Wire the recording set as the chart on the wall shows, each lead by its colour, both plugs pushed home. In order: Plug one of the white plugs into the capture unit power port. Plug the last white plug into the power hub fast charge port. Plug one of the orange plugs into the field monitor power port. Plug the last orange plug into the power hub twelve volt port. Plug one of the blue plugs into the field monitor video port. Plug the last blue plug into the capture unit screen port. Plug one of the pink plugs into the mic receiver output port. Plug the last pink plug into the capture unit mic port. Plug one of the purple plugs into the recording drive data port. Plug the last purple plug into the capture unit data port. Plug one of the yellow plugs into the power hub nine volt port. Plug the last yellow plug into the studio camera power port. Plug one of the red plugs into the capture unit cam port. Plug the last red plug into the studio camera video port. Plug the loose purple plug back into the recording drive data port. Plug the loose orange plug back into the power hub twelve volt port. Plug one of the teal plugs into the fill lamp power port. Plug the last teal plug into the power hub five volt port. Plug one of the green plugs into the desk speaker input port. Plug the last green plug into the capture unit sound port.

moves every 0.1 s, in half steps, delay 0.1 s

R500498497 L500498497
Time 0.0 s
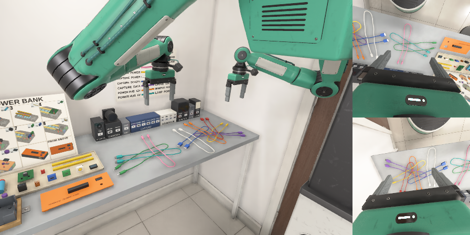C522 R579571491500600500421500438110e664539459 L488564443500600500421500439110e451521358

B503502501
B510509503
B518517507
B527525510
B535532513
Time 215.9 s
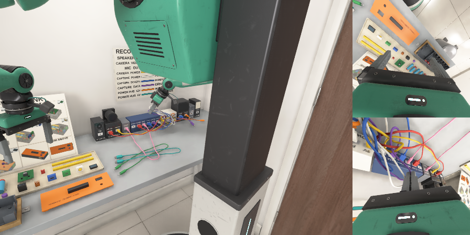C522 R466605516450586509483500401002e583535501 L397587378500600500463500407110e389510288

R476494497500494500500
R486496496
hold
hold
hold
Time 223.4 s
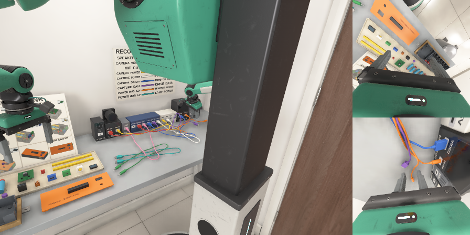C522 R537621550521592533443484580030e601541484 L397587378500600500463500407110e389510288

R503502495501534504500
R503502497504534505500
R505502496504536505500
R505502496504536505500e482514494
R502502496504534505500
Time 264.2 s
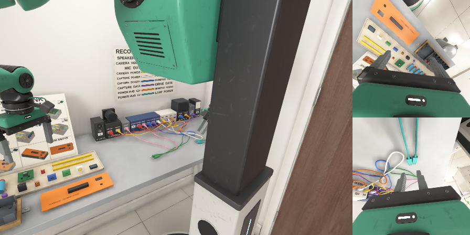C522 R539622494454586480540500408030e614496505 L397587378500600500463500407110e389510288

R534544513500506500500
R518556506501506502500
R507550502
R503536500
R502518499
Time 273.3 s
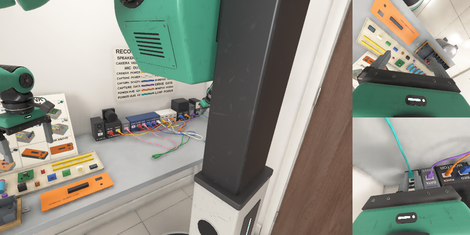C522 R549627578470587540420499441015e593499517 L397587378500600500463500407110e389510288

R490498513
R490498513
R489498515
R486498517
R486498520
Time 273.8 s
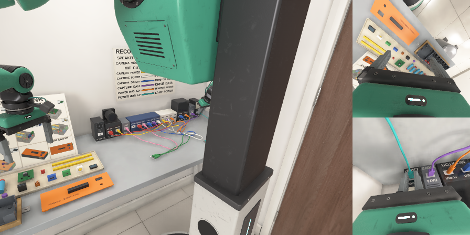C522 R548627581470587539420499440015e589499519 L397587378500600500463500407110e389510288

R489498515
R490498513504502502500
hold
hold
R494498508
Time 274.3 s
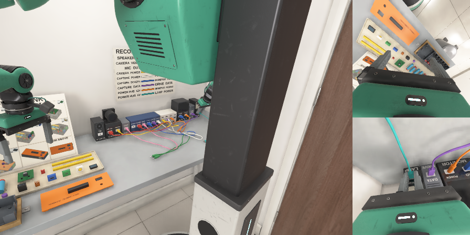C522 R547627582471587539419499441015e587499519 L397587378500600500463500407110e389510288

R497498503504500502515
R498498501504500502507
R503496495
R507474486500500500500
R510454478500498500500
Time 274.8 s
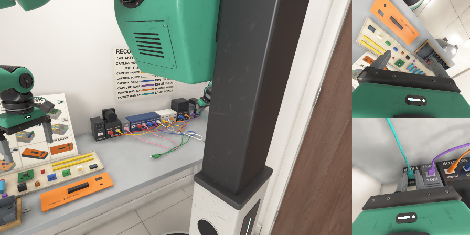C522 R546627582470586540419500441022e589499519 L396587378500600500464500407110e389510287

R512450458500490500500
R508458438500478500508
R503476426500470500500
R502492419498464501500
R501500418498462501500
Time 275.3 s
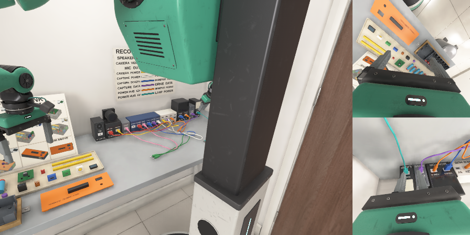C522 R549616569465586536429500430030e601488516 L397587378500600500463500407110e389510287

R501502418500462500500
R500502416500462500500
R498502418498464501500
R501502421501464502500
R502502419501464502500
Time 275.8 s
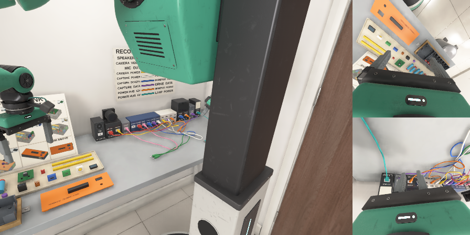C522 R549617547455587521458500409030e612489509 L397587378500600500463500407110e389510288

R502504416500464500500
R501504415498462501500
R502506416498462501500
R504506418500464500500
R502506419500464500500
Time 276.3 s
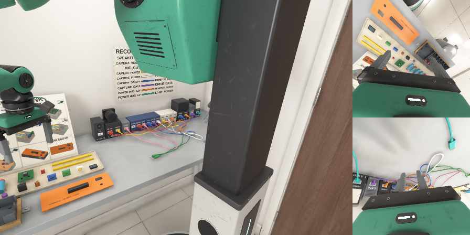C522 R549619524450586504492500400030e617489504 L397587378500600500463500407110e389510288

R504506418500464500500e505508493
R505508417500464500500
R505508420500464500500
R503506429500468500500
R503504442498474501500
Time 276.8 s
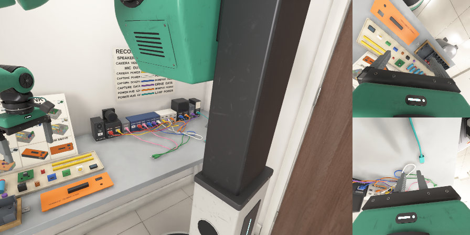C522 R550621502451586487527501404030e618490503 L397587378500600500463500407110e389510288

R503502466498484501500
hold
hold
R502498499
R502502499500502500496
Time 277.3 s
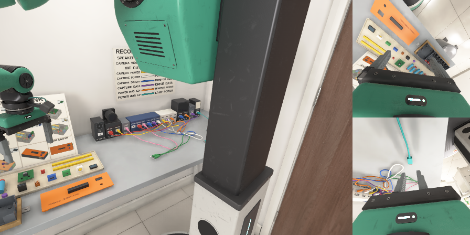C522 R551622495453586481539501408030e618491503 L397587378500600500463500407110e389510288

R502520499500506500500
R500540497500508500500
R502550496500508500500
R502548499500508500500
R502538499
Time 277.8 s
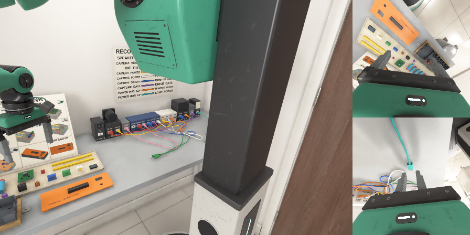C522 R551630495452586483534500406026e617498502 L397587378500600500463500407110e389510288

R502526499
R502512499
R502504499
R502502499502500499474
hold
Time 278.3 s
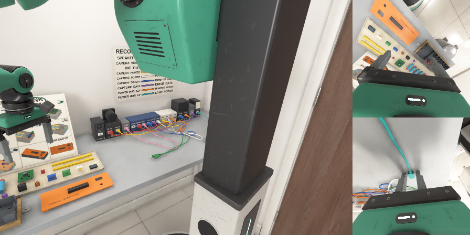C522 R551635495452586484532501405026e616504500 L397587378500600500463500407110e389510288

hold
hold
hold
hold
R502484499
R504464499500502500500
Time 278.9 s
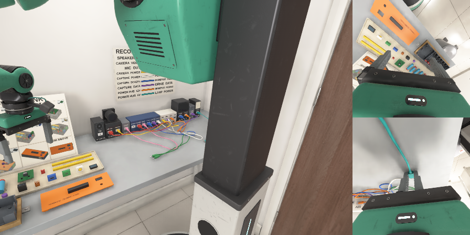C522 R551635495452586484532501405015e616504500 L397587378500600500463500407110e389510288

R505448503500514500500
R502442506500526500500
R495442512500532500500
R487446519500536500500
R479458528500538500500
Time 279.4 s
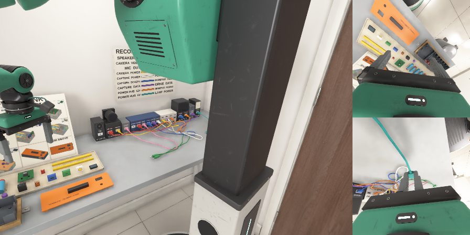C522 R551621497450587494512501401015e620492501 L397587378500600500463500407110e389510288

R472468535498538501500
R463478540500536503500
R463484542501536502500
R461488541502538499500
R461490541500538500500
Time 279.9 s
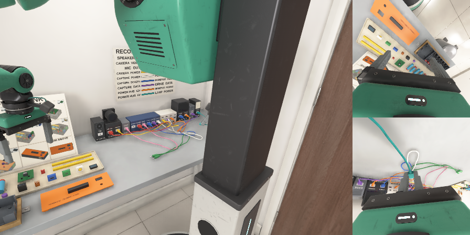C522 R542614508451586512477500403015e621489501 L397587378500600500463500407110e389510288

R463492542500536500500
R464494544500536500500
R464498544500538500500
R464500544502538499500
R465502543502538499500
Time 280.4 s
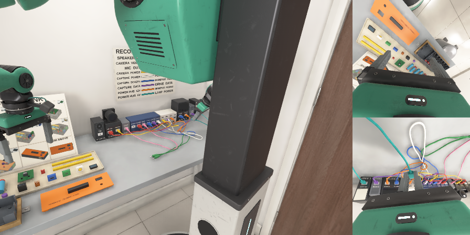C522 R531613520458587528444499417015e618496502 L397587378500600500463500407110e389510288

R464504544501538502500
R464506544501536502500
R464506547500532500500
R453514559500520500500
R443522569e445548515
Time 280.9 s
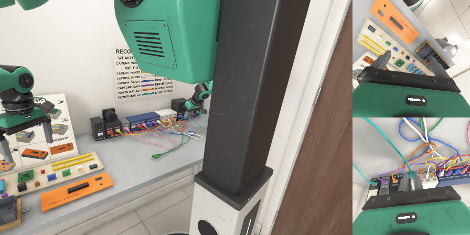C522 R521615533469587539420499440015e611509502 L397587378500600500463500407110e389510288

R449532564e442546515
R462540551e450542509
R475538532
R487528519
R495514507
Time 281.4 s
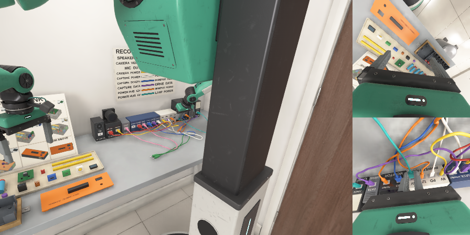C522 R509625547470587540420499441015e598520505 L397587378500600500463500407110e389509288

hold
hold
R502498499
R500498500
R498498504
R495498510
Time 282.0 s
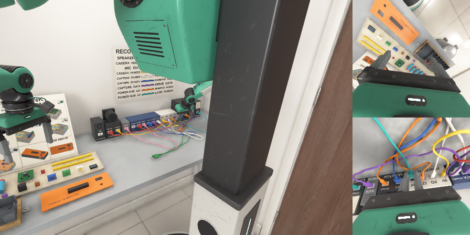C522 R508626548470586540420499441015e596522504 L397587378500600500463500407110e389509288

R493498511
R492498509
R494498508
R497498508
hold
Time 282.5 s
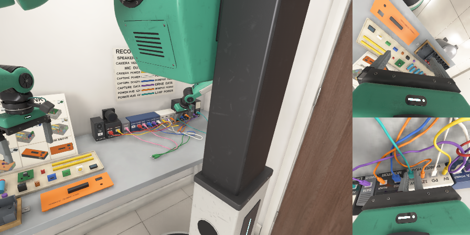C522 R507626551470587540420499441015e594523505 L397587378500600500463500407110e389509288

hold
R498498504
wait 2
R495498510
R490498513
R490498516
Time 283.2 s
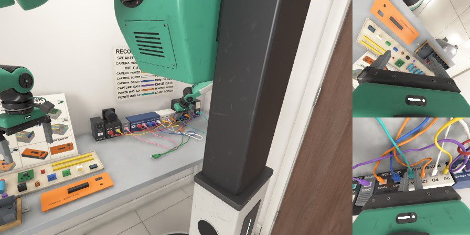C522 R506626551470587539420499441015e594523506 L397587378500600500463500407110e389510288

R489500518
hold
R492500515
hold
hold
R495498510
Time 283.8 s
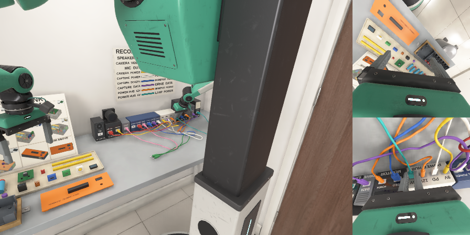C522 R506626552470587539420499441015e592523506 L397587378500600500463500407110e389510288

R498498504504500502514
R500498500504500502507
R503496497
R507476489
R510454481
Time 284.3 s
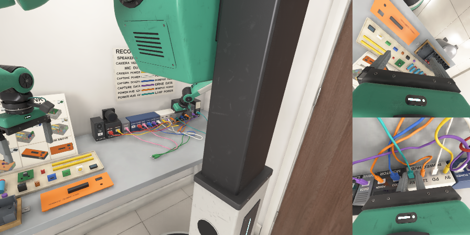C522 R505626553470587540420500441022e593523506 L396587378500600500464500407110e389510288

R513444466500490500500
R513442450500478500500
R508454435500470500500
R500470423500466500505
R494482419500464500500
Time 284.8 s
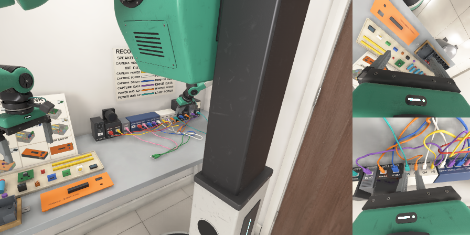C522 R508613542465586536429500430022e603512506 L397587378500600500463500407110e389509288

R490490417500464500497e508482503
R485498415498464501500
R481500416498462501500
R482502418500462500500
R482502418500464500500
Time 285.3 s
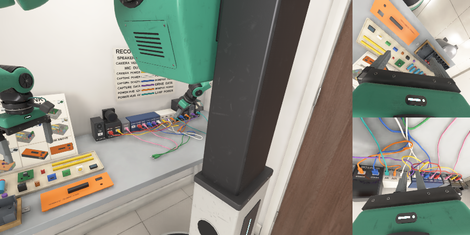C522 R505611519454586522457500410024e605509506 L397587378500600500463500407110e389510288

R481502416500464500500
R481502416500464500500
R480502418499464498500
R478502419499464498500
R475502419498464501500
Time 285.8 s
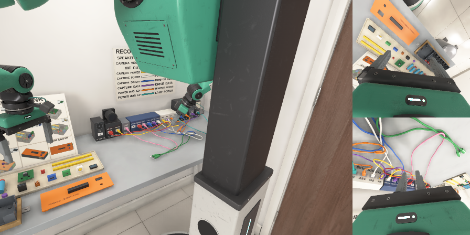C522 R500612496450587505491500400024e603511507 L397587378500600500463500407110e389510288

R472502418498464501500
R469504421500464500500e456522514
R469508424500466500500e451524513
R470512425500466500500
R472518424500464500500
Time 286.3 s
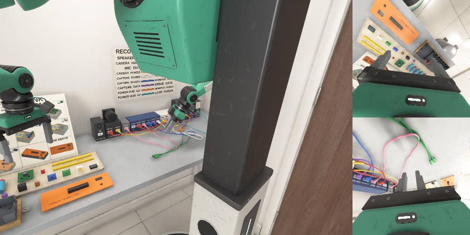C522 R492613474451586488524500403024e593517509 L397587378500600500463500407110e389510288

R473524426500464500500
R476526429500466500500
R481522437500470500500
R484518450500476500500
R492510472500486500500
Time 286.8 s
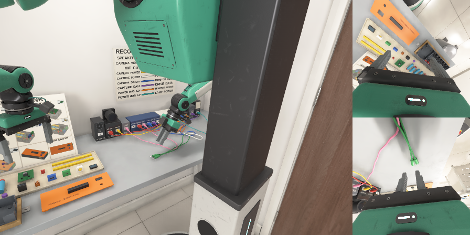C522 R485620455458587473554501416024e578526510 L397587378500600500463500407110e389510288

hold
R503498497
hold
R499500496
R482506476500492500500
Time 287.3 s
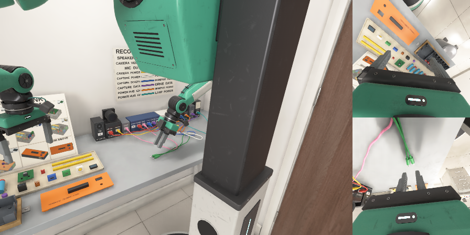C522 R484621451459587471559501420024e574527510 L397587378500600500463500407110e389509288

R467514455500484500500
R466536458500480500500
R479558473500480500500e432520495
R491554487500488500500e452516493
R503540497e479512494
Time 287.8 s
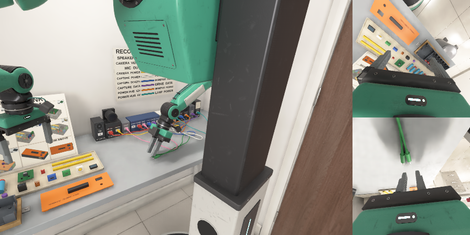C522 R477629443464587465570501428024e561533508 L396587378500600500463500407110e389509288

R516520510
R525504520
R529498525
R529500525
R526504525
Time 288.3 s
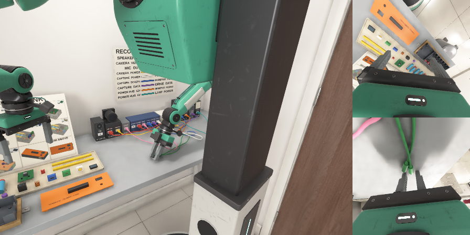C522 R481635446465587465571500430024e561532509 L397587378500600500463500407110e389510287

R521506519
R515504511
hold
R504502502500500500476
hold
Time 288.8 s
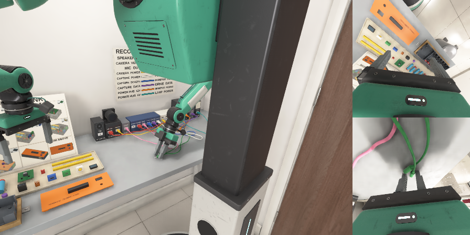C522 R485635450464586464571501430024e564529511 L396587378500600500463500407110e389510287

R504502502502500499500
hold
hold
hold
R502502499500500500514
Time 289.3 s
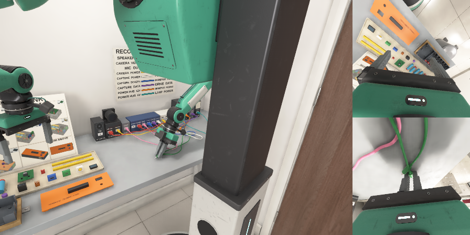C522 R485635450464586465571501430011e564529511 L397587378500600500463500407110e389510288

R502502499500500500508
hold
R503502497
R504502499
R506498500
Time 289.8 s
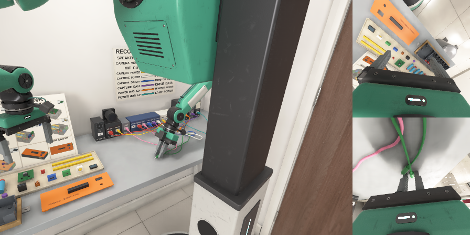C522 R485635451464586465571501430019e564529511 L397587378500600500463500407110e389510288

R508498503
R508502506
R507504505
hold
hold
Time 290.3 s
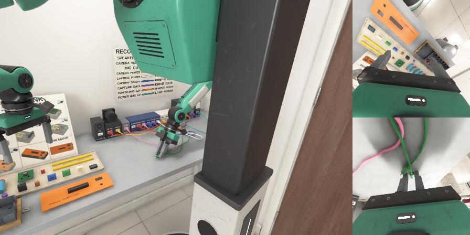C522 R486635451464586464571501430019e565529511 L397587378500600500463500407110e389510287

R505504503502500499482
hold
hold
hold
hold
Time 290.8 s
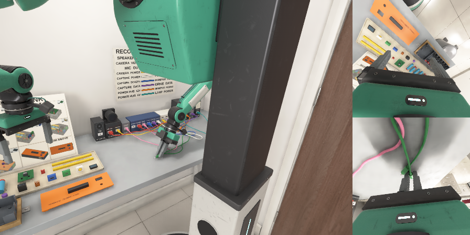C522 R486635451464586465571501430011e565529511 L397587378500600500463500407110e389510288

hold
R499486496
R494468492499502498500
R480452488500512500500
R471444485500524500500
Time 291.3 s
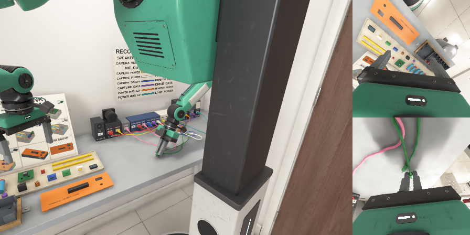C522 R485631451464587465570500428011e566528512 L397587378500600500463500407110e389510288

R462448483500532500500
R453458485500536500500
R446472486501538502500
R440482488501536502500
R437488488500536500500
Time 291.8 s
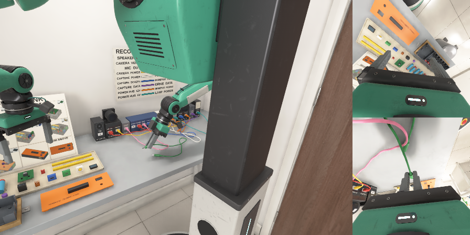C522 R472620447455587478544500410011e570536505 L397587378500600500463500407110e389510287

R437490488500536500500
R439490487501536502500
R439492487501536502500
R438492489501538502500e454544452
R438492495500538500500e450538453
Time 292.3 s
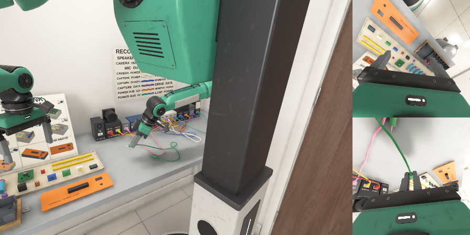C522 R454618443450587495511500401011e563550492 L397587378500600500463500407110e389510288

R439494505500536500500
R439494515501536502500
R444496527501536502500
R449496536500536500500
R451496542500536500500
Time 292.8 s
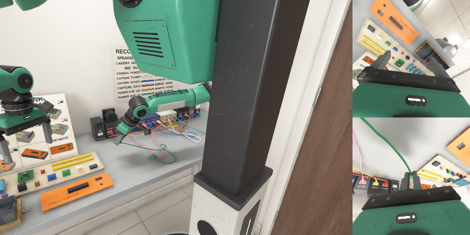C522 R437617447452587512475500403011e550559480 L396587378500600500463500407110e389510288

R454496545501538502500e452508475
R455496546501536502500
R456496548500536500500
R458498546500536500500
R458498546501536502500
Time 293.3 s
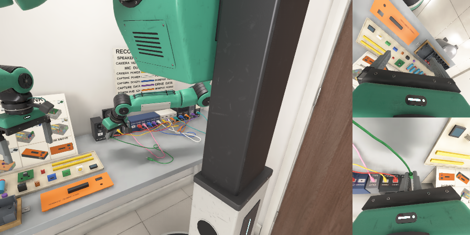C522 R424616460459587528443500418011e537561472 L396587378500600500463500407110e389509288

R461506547501536502500
R462516545500534500500e442494478
R467528541500528500500e446492483
R474536538500520500500e454492484
R484534527501510502500e468492490
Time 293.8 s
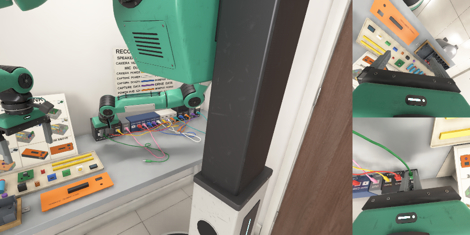C522 R413621472469587539421500439011e523560465 L396587378500600500463500407110e389510288

R491526518
R499514508
R501504502
hold
hold
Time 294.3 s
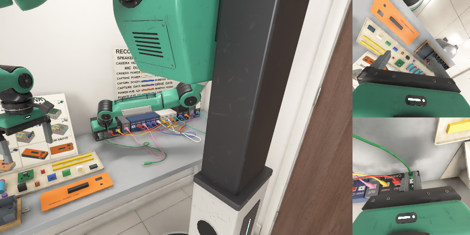C522 R411627476470586540420500441011e518559464 L397587378500600500463500407110e389510288

hold
hold
hold
R504498502
hold
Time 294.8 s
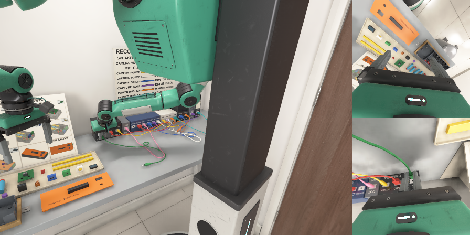C522 R411627475470586540420500441011e518559464 L396587378500600500463500407110e389510288

hold
hold
hold
hold
hold
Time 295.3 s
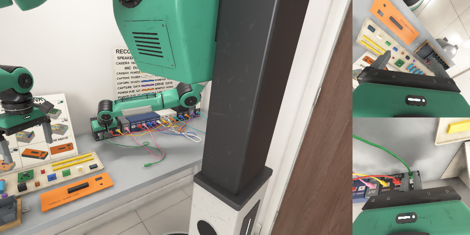C522 R411627476470586540420500441011e518559464 L396587378500600500463500407110e389510288

hold
hold
hold
hold
hold
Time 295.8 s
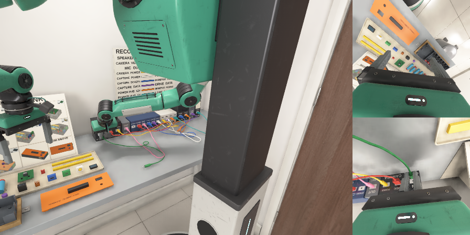C522 R411627476470586540420500441011e518559464 L396587378500600500463500407110e389510288

hold
hold
hold
R498496504
R495496510
